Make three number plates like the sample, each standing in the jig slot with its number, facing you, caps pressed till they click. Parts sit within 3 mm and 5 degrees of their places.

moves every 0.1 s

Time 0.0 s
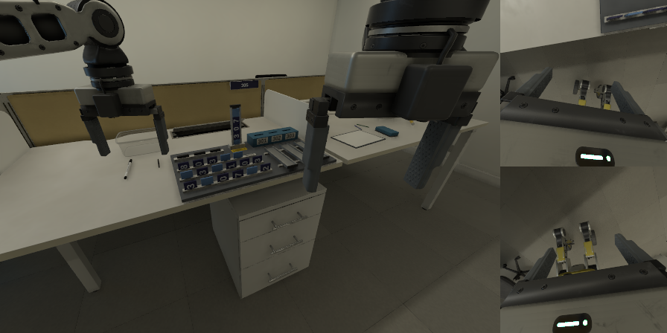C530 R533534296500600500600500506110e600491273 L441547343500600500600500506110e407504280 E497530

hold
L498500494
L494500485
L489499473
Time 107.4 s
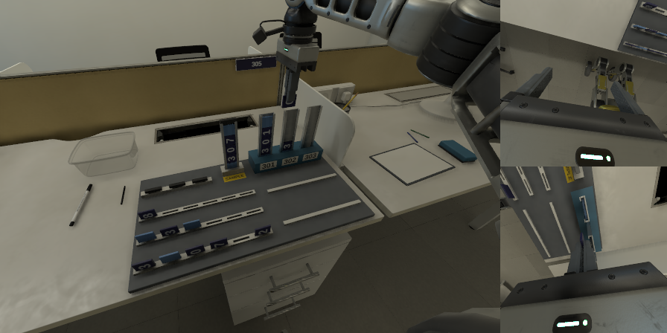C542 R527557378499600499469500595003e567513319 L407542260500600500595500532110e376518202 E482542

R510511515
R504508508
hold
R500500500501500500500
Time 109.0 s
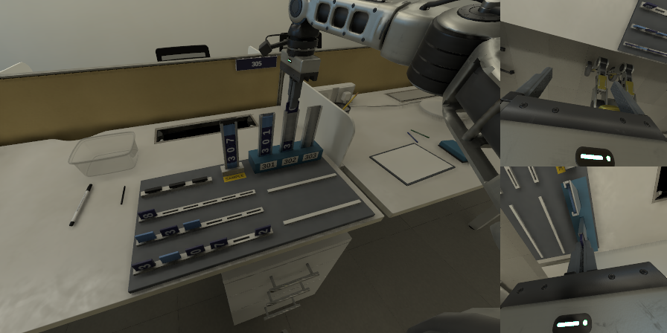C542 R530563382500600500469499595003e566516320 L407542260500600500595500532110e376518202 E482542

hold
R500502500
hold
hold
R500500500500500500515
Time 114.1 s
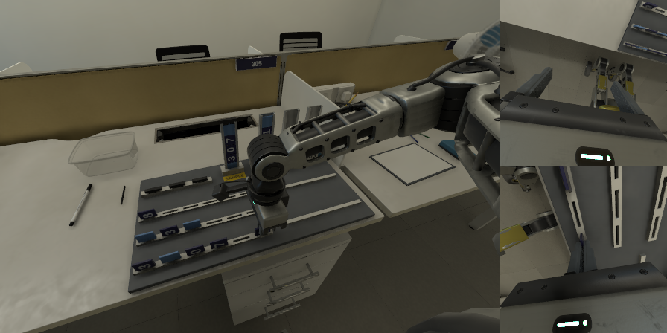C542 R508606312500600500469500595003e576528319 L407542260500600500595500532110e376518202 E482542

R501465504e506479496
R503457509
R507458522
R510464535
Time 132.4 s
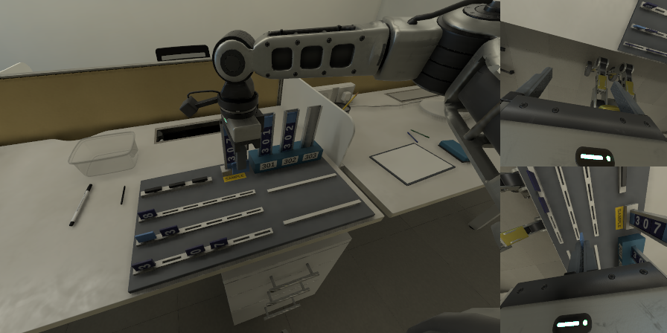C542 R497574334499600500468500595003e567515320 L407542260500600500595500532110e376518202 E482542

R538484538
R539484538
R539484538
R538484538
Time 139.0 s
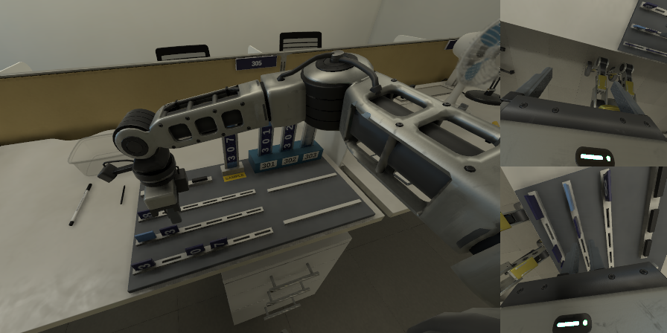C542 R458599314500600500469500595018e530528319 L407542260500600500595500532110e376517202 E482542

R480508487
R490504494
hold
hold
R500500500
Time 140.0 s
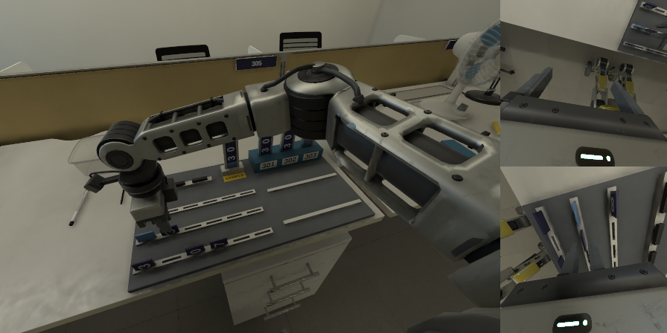C542 R454602311500600500469500595018e524531317 L407542260500600500595500532110e376518202 E482542

R500517500e498506499
R500514500
hold
R500502500
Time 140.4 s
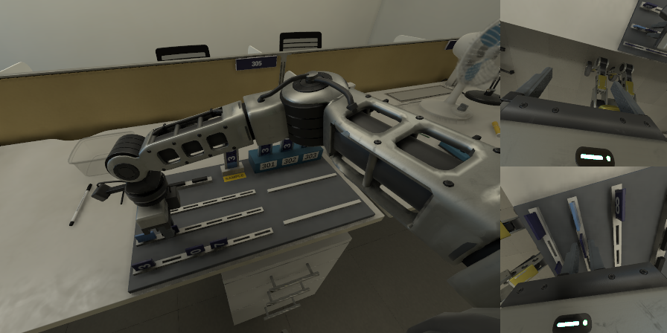C542 R454607311500600500469500595018e523533316 L407542260500600500595500532110e376518202 E482542

hold
R500500500500500500482
hold
hold
hold
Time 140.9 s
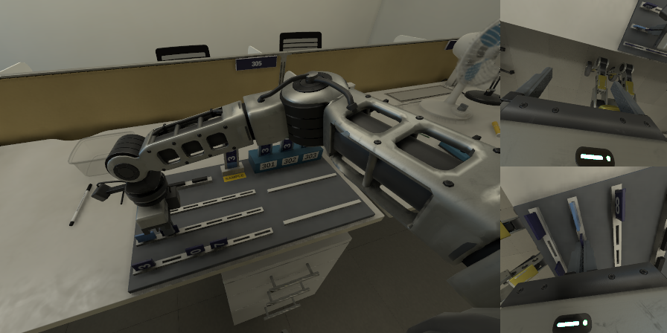C542 R454607311500600500469500595003e523533316 L407542260500600500595500532110e376518202 E482542

hold
hold
R500490500
R501479501
R503466503
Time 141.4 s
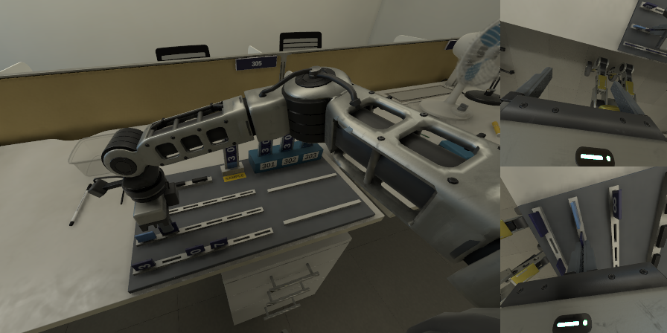C542 R454603311500600500469500595003e524531317 L407542260500600500595500532110e376518202 E482542

R508459506
R520462515e524478507
R532471524e535482509
R539478530e540487509
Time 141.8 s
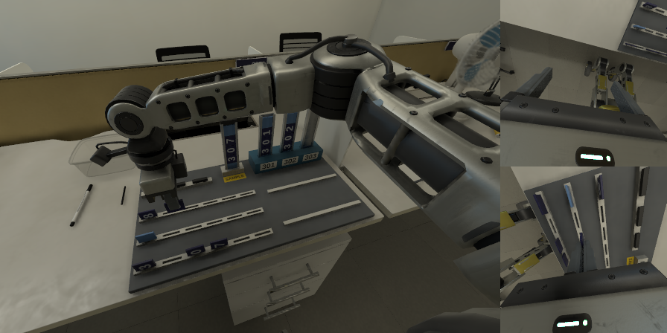C542 R462588317500600500469500595003e534523319 L407543260500600500595500532110e376518202 E482542

R540482531e540489506
R541484531
R541485531
R541483532
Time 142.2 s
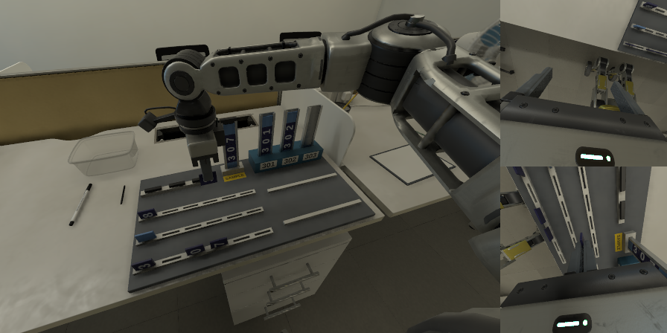C542 R479580331499600500469500595003e551519322 L407542260500600500595500532110e376518202 E482542

R541484532
R541484531e531494497
R541483531e530493495
R541483531e526495495
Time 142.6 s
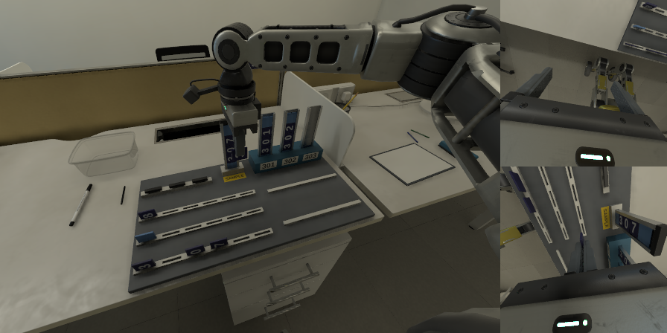C542 R496573344500600500469500595003e565517320 L407542260500600500595500532110e376518202 E482542

R541485532e524496494
R541484532
R541484531
R541483531
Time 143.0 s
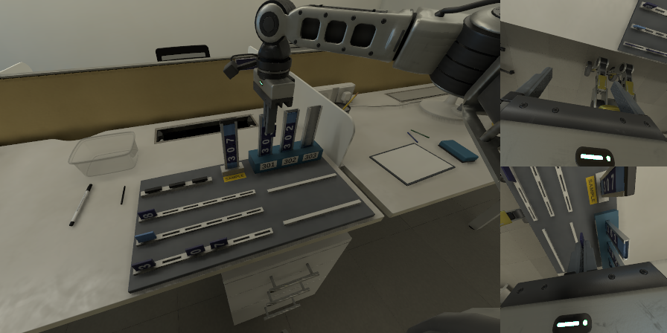C542 R512567356500600500469500595003e574516318 L407542260500600500595500532110e376518202 E482542

R541483532
R541483532
R540484531e502494498
R540485531e497493500
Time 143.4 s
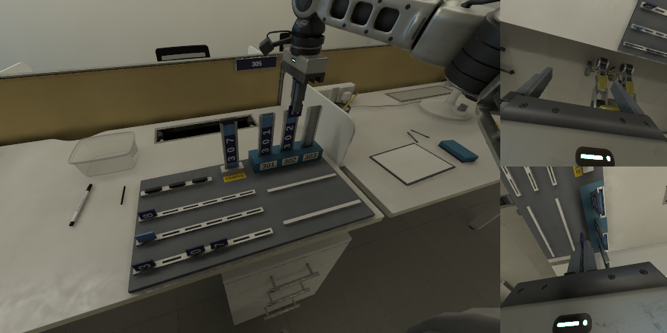C542 R531559372500600500469500595003e577515317 L407542260500600500595500532110e376518202 E482542

R539486531e492496502
R532494528e487500505
R524504525e483503507
R515510521
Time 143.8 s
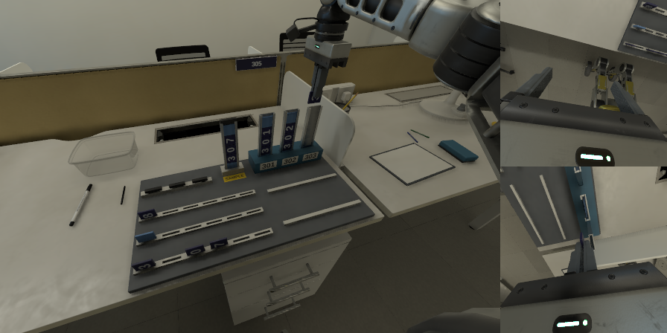C542 R544556383499600500469500595003e572515318 L407542260500600500595500532110e376518202 E482542

R509512515
R504508508
hold
hold
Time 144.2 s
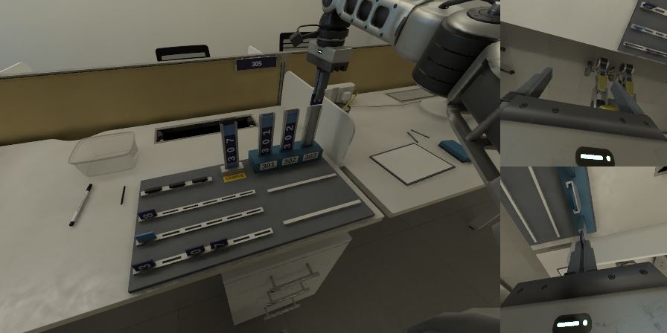C542 R548560388500600500469500595003e568516320 L407542260500600500595500532110e376518202 E482542

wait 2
R500501500
R500503500
R500506500
R500506500
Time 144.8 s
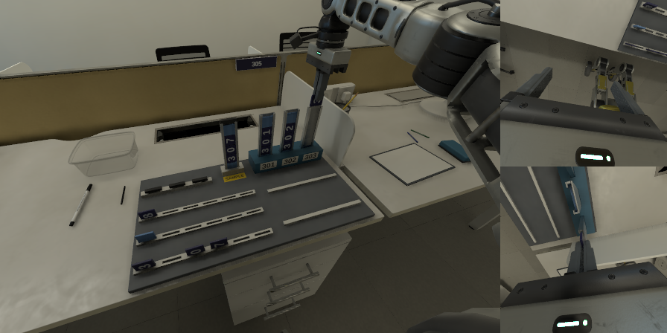C542 R548561388500600500469500595003e568517320 L407542260500600500595500532110e376518202 E482542

R500505500
R500505500
R500506500
R500506500
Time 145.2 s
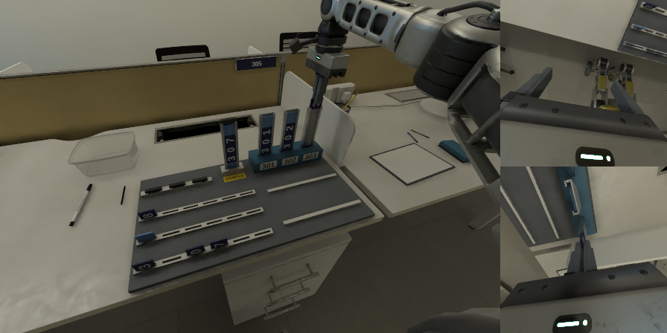C542 R548563388500600500469500595003e569518320 L407542260500600500595500532110e376518202 E482542

R500504500
hold
hold
hold
R500500500500500500515
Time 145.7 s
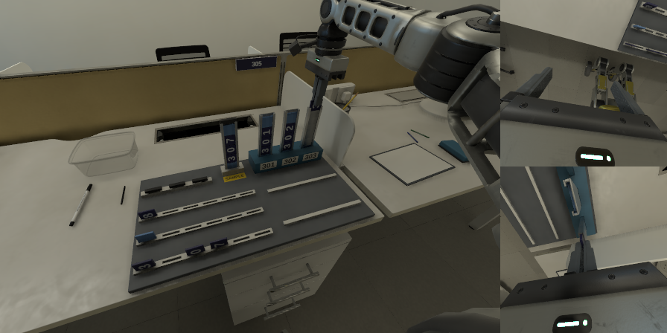C542 R548564388500600500469500595003e570519320 L407542260500600500595500532110e376518202 E482542

hold
hold
hold
hold
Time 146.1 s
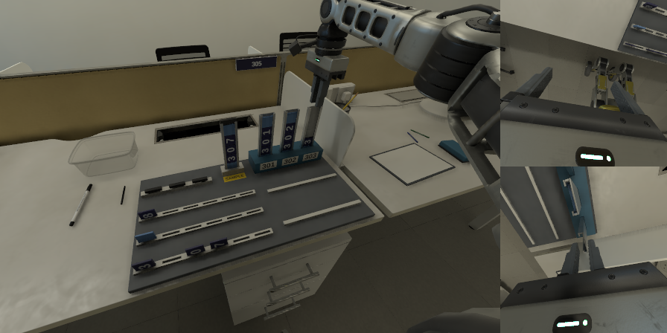C542 R548564388500600500469500595018e570519320 L407542260500600500595500532110e376518202 E482542

hold
R499493493
R497487485
R492491473
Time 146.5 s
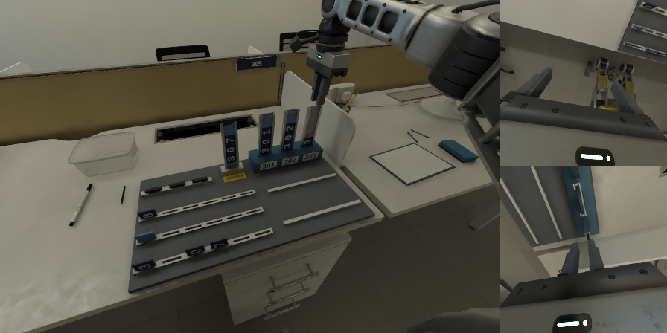C542 R547561384500600501469500595018e574517319 L407542260500600500595500532110e376518202 E482542

R486501463e534496487
R479510457
R472514456
R467517458
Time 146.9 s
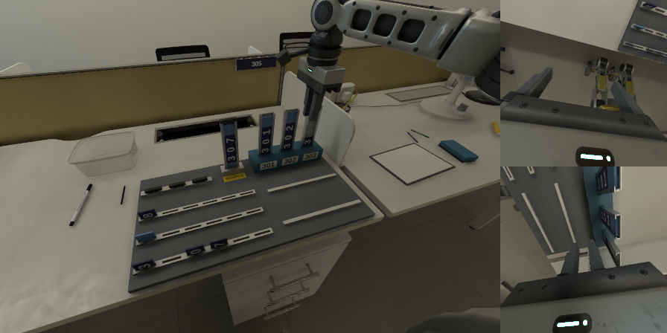C542 R537565366500600501469499595018e586517314 L407542260500600500595500532110e376518202 E482542

R464519461
R462521462
R461521463e491502505
R462520463e488500506
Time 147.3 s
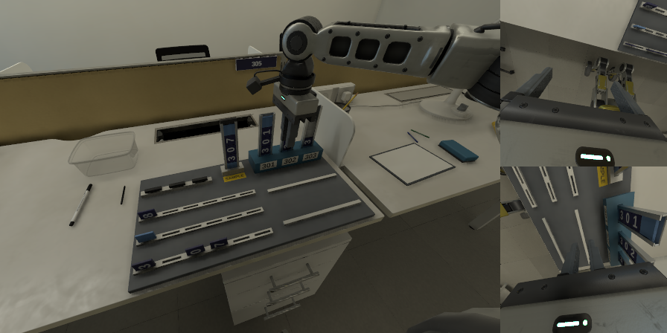C542 R523573352500600501469499595018e585519314 L407542260500600500595500532110e376518202 E482542

R463519464e483502508
R463520464e480504509
R462520463e476505510
R462520463e473505510
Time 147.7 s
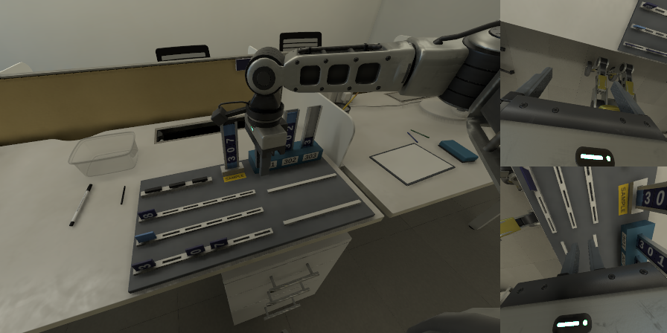C542 R508581336500600500469500595018e577520318 L407542260500600500595500532110e376518202 E482542

R462520464e471504509
R463520464
R463520464
R463520464
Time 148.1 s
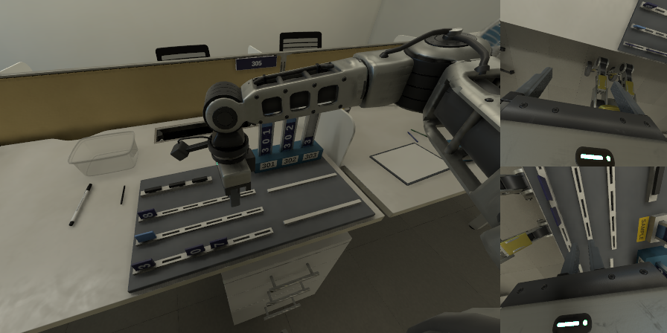C542 R490591318500600500469500595018e563523322 L407542260500600500595500532110e376518202 E482542

R463520464
R463519465
R466518467e458507498
R473514473
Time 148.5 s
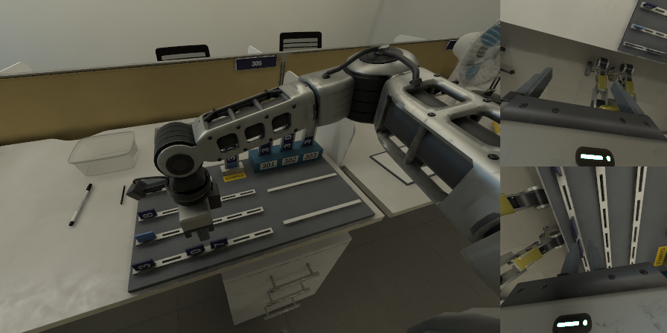C542 R476598305500600500469500595018e544527322 L407542260500600500595500532110e376518202 E482542

R481509482
R490505490
hold
hold
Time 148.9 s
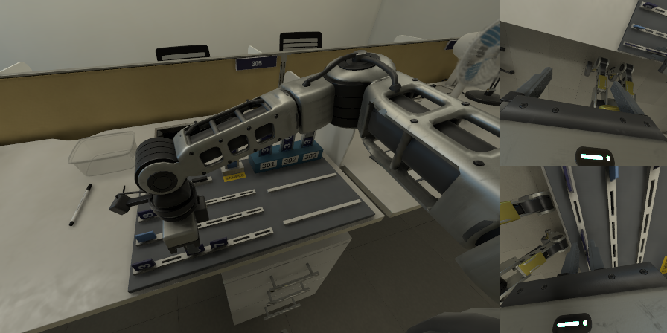C542 R471600300500600500469500595018e538528321 L407542260500600500595500532110e376518202 E482542

hold
hold
R500507500499500500500
R500514500
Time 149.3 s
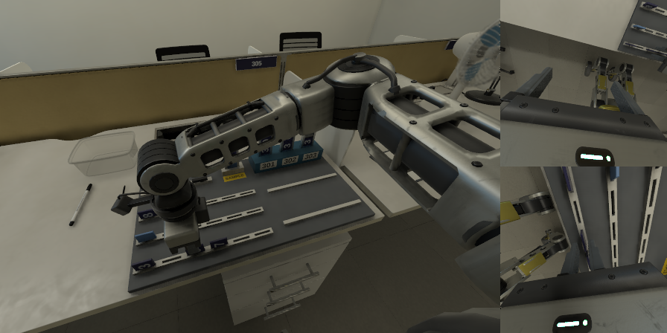C542 R471601300500600500469500595018e538529321 L407542260500600500595500532110e376518202 E482542

R500516500
R500513500
R500508500
hold
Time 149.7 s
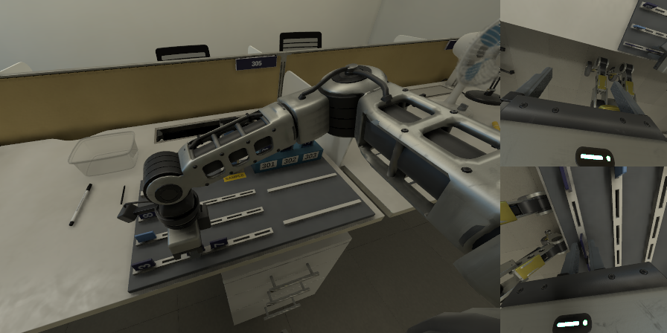C542 R471607300500600499469501595018e537532321 L407542260500600500595500532110e376518202 E482542

hold
R500500500500500500482
hold
hold
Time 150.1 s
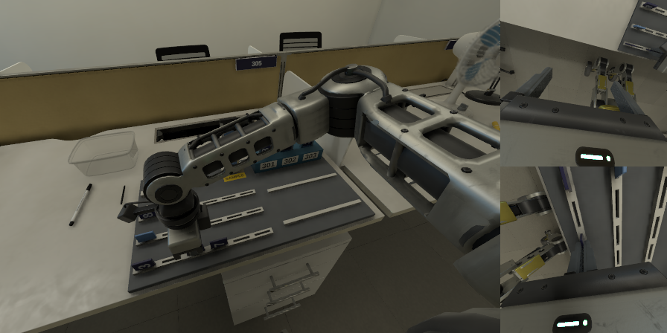C542 R471607300500600499469501595003e537532321 L407542260500600500595500532110e376518202 E482542

hold
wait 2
R500490500
R501477501
R504463504
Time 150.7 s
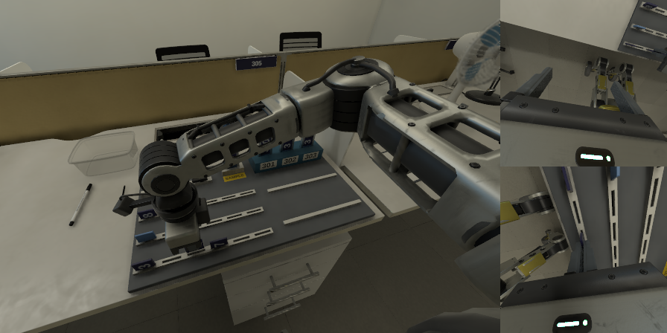C542 R471601300500600499469501595003e538530321 L407542260500600500595500532110e376518202 E482542

R509457510
R519462522e527478502
R529472532500500500500e538483502
R535478538e542488500
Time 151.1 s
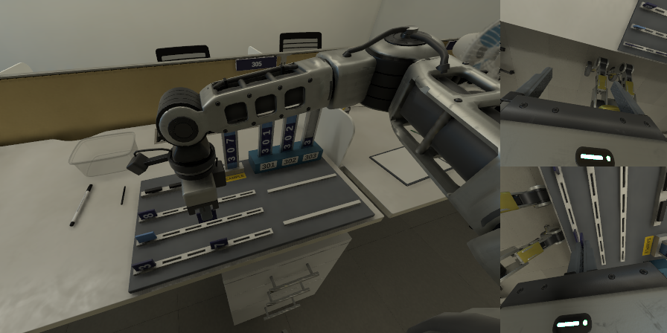C542 R481586310499600499469501595003e549522322 L407543260500600500595500532110e376518202 E482542

R536481539
R536482540
R536482540
R536483540
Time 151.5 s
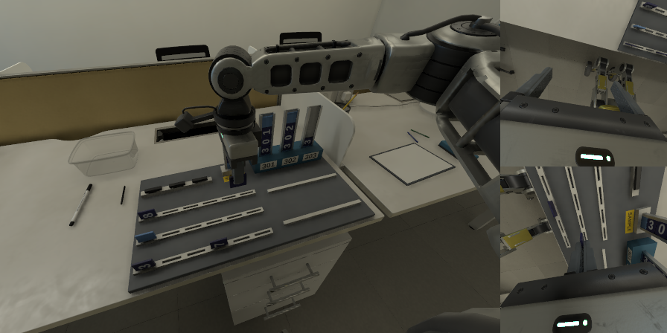C542 R496578327499600499469501595003e566520321 L407542260500600500595500532110e376518202 E482542

R536483540e529493492
R536482540
R536482539
R536483539
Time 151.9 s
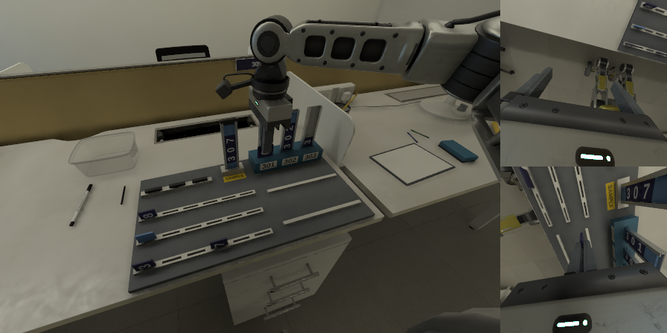C542 R511571345499600499469501595003e577518317 L407542260500600500595500532110e376518202 E482542

R536482540
R536482540
R536482540
R536483540e501494498
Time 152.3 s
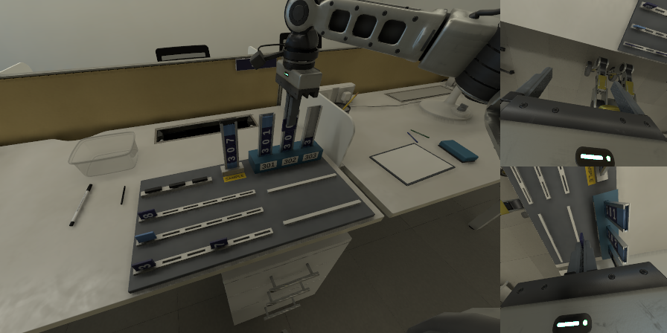C542 R525564360499600499469501595003e581517316 L407542260500600500595500532110e376518202 E482542

R536483540e496493500
R536482539e491493502
R534484539
R529492536
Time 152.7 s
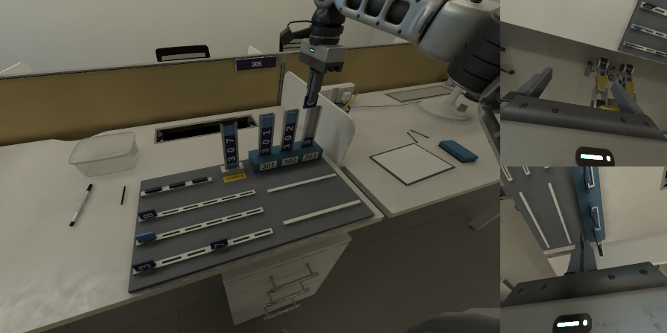C542 R542556379499600499469501595003e577515317 L407543260500600500595500532110e376518202 E482542

R523502531
R515510524
R509512517
R503509509
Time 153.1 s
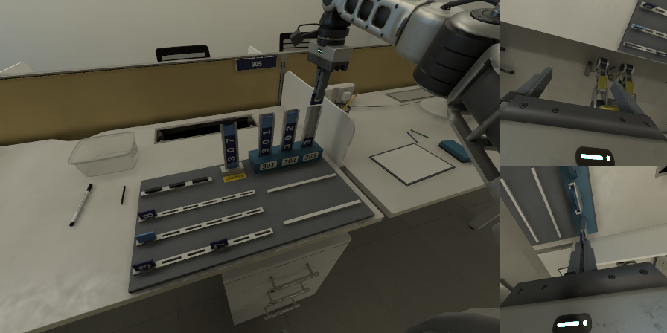C542 R548560388500600499469501595003e569517320 L407543260500600500595500532110e376518202 E482542

hold
hold
hold
hold
R500501500
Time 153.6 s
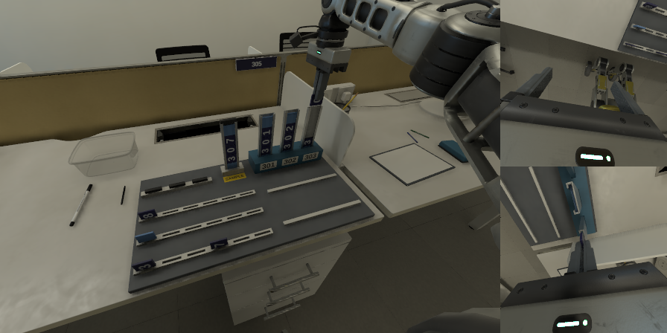C542 R548560388500600500469500595003e568517320 L407543260500600500595500532110e376518202 E482542

R500503500
R500505500
R500506501
R500506500
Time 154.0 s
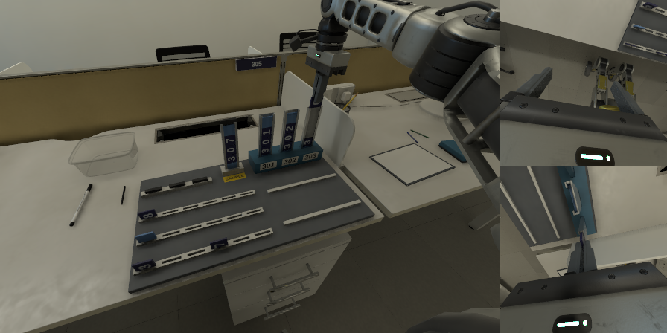C542 R548562388500600500469500595003e568518320 L407543260500600500595500532110e376518202 E482542

R500505500
R500505500
R500505500
R500504500
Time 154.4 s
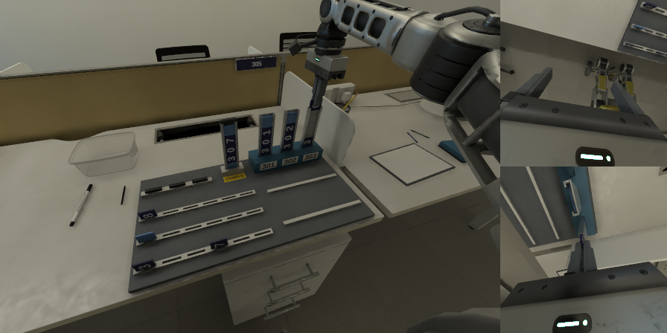C542 R548564388500600499469500595003e569519320 L407543260500600500595500532110e376518202 E482542

R500502500
hold
hold
R500500500500500500515
hold
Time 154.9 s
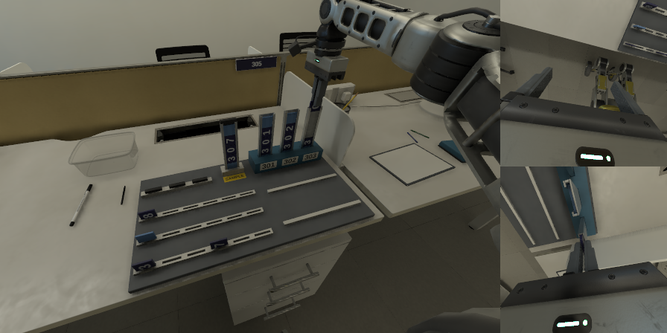C542 R548565388500600500469500595006e569519320 L407543260500600500595500532110e376518202 E482542

hold
hold
hold
hold
